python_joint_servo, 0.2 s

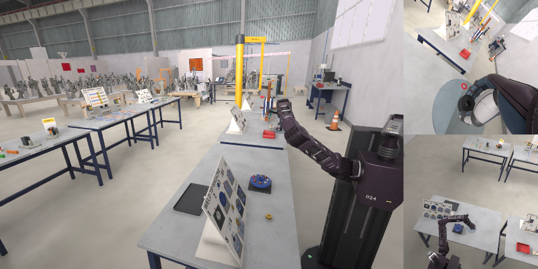R joints 139 41 27 93 -139 -73 17, -123 -492 332, 0 0 -100, -100 -3 0, 29, tips 13 17 104, 20 59 105, 5 59 106, -8 36 47, -18 35 43. Torso joints 563. Base. Camera 1136 -352 743, -81 -47 -35, -49 87 -4
arm.servo_j([2.432, 0.719, 0.469, 1.628, -2.423, -1.278, 0.291])
arm.gripper.move(0.029)
arm.move_thumb(0.013, 0.017, 0.104)
arm.move_index(0.020, 0.059, 0.105)
arm.move_middle(0.005, 0.059, 0.106)
arm.move_ring(-0.008, 0.036, 0.047)
arm.move_little(-0.018, 0.035, 0.043)
torso.move(0.563)
base.move(0.000, 0.000, 0.000)

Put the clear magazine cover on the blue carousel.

arm.servo_j([2.298, 0.624, 0.617, 1.739, -2.358, -1.229, 0.189])
arm.gripper.move(0.014)
arm.move_thumb(0.014, 0.033, 0.101)
arm.move_index(0.019, 0.051, 0.104)
arm.move_middle(0.005, 0.050, 0.103)
base.move(0.000, 0.000, 0.001)
